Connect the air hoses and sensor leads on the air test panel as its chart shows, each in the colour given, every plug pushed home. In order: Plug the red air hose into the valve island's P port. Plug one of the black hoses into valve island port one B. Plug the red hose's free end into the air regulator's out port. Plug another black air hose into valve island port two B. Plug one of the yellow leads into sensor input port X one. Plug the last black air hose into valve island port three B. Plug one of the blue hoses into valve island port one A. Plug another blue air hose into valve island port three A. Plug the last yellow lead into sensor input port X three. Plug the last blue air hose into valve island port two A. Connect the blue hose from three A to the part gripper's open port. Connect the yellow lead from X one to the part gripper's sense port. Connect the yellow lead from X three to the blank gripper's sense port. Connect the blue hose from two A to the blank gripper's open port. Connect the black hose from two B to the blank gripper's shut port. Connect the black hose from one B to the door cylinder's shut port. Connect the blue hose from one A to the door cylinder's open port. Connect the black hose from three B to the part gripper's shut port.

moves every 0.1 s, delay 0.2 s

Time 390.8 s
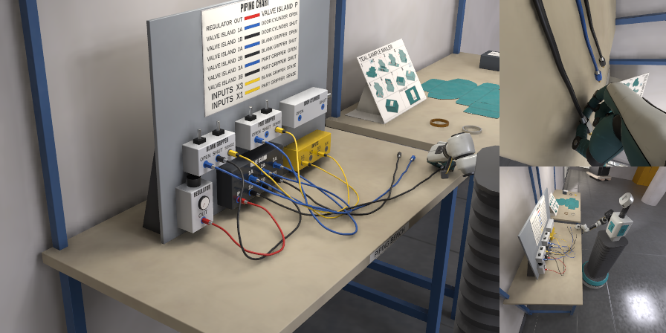C524 R665739792547572552426500567001t518535605i518559607m507543564r490541557l479540552e730677721

R488479504494497495500t500506497i502492496r500501498l500501499
R481480507491495494500m500501499r500501499
R475484509488492492500r500502499
R470489508486490492500i501492496
R466493506486487493500t500508496i500491495
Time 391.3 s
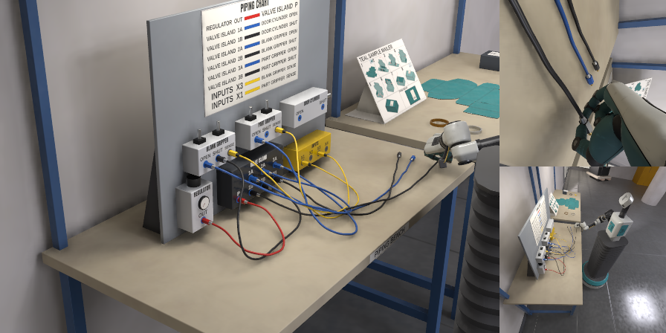C524 R662731793549573548424509564002t518534606i519558607m507545562r490542556l478542551e729672728

R464496505486485494500t500510495i501489494m500500501
R463497503486484496500t501512494i503488493
R463496501487483497500t501514493i503486492
R462495500488482499500t502516491i502485490
R461493499489481501500t503517490i500484489
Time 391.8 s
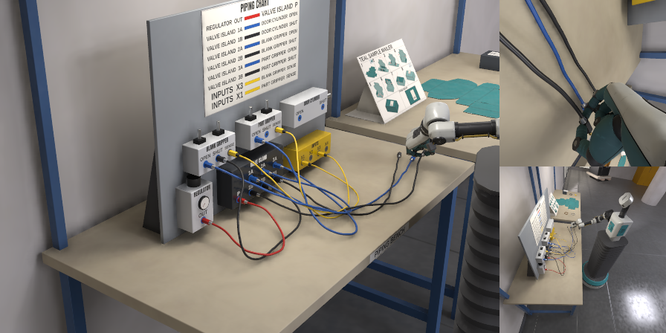C524 R646729797548577542415530542002t517535606i520558607m507545563r490543555l478542551e715675734

R461491498490481502500
R462487497492481503500
R462484496493480504500
R463481495494480505500
R463478494494480506500
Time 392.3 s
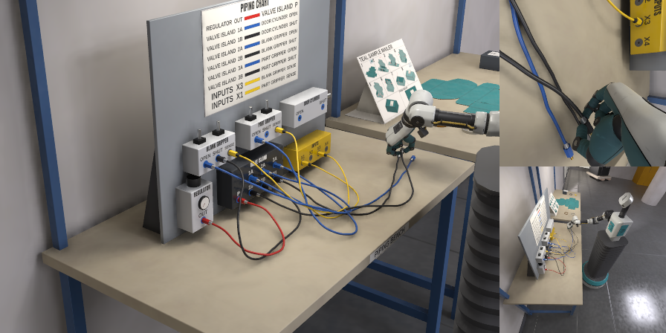C524 R627726796535585540407535508002t518535605i518558607m507545563r490543555l478542551e701677736

R464477493495480507500
R464475493496480508500
R465473493497480509500
R466471492498480510500
R467470492499481510500
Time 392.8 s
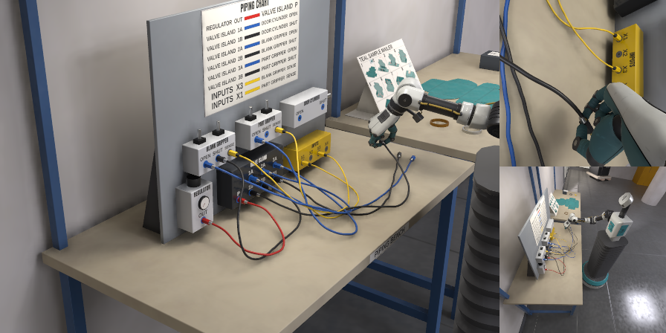C524 R609717794513590541407525474001t518535605i518558607m507545563r490543555l478542551e690675740

R467469491500481510500
R468467490500481511500
R469466490501481512500
R471465491502482512500
R472465491502483512500
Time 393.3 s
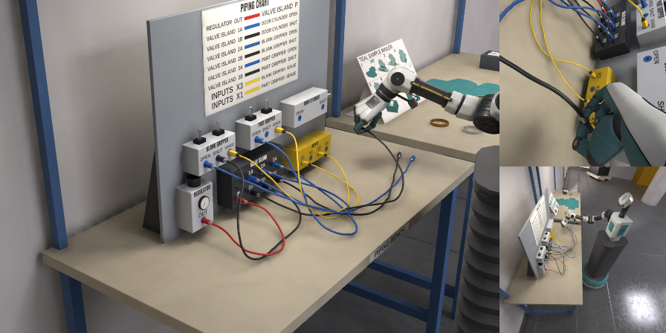C524 R592703790485591539417510445001t518535605i518558607m507545563r490543555l478542551e681671743

R473468492502485512500
R474474496502487510500
R475482501501490507500
R475490506501493505500t501513494i503486491m500500499
R478497509t501508497i502490494
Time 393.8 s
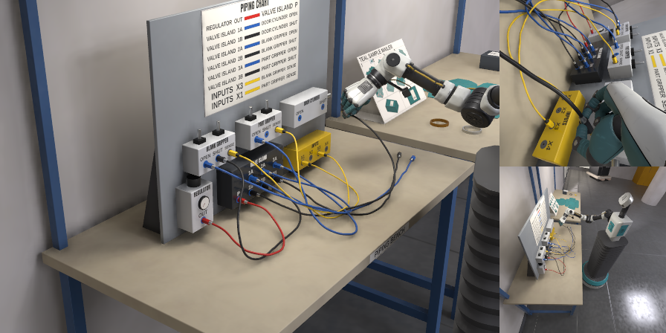C524 R577689787458584534434498425001t518535605i518558607m507545563r490543555l478542551e672667745

R481502510t500506498i501492495
R486502508500500501500i502492495
R491502505t501509496i502491494
R495500502t501508496
Rt500507496i501492495
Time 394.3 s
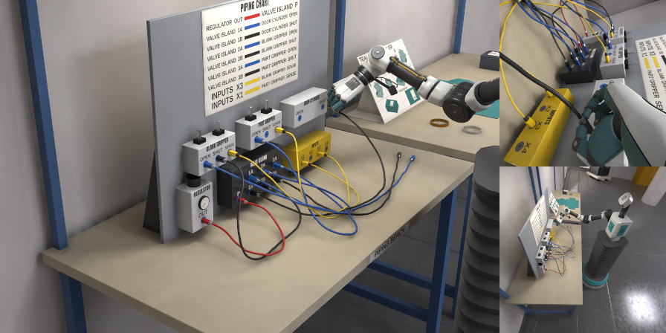C524 R566688791452582531439495421002t517534606i518558607m507545562r490543555l478542551e658662743

R500498499
Rm500500501
hold
hold
hold
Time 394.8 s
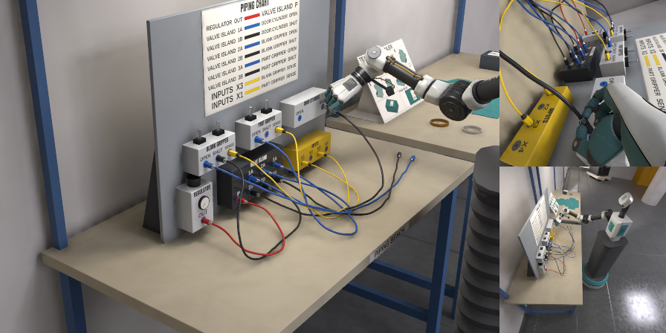C524 R565688792452582532439495421002t517534606i518558607m507545563r490543555l478542551e656661742

R502497498
R503497498
hold
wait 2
R500497501499498497500
R498496503497496496500
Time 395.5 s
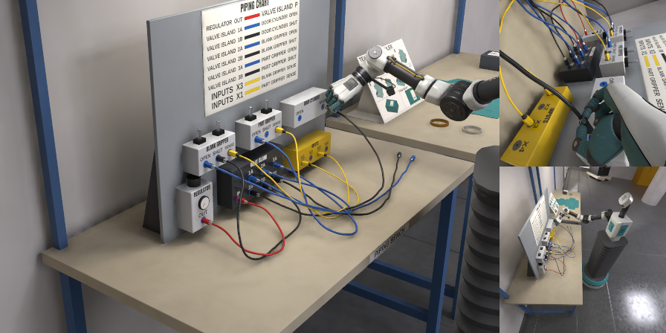C524 R565688792452582532439495421002t517534606i518558607m507545563r490543555l478542551e656661743

R496495503497496496500
R496497502t501507497
R496497502
R498497501
R499497500
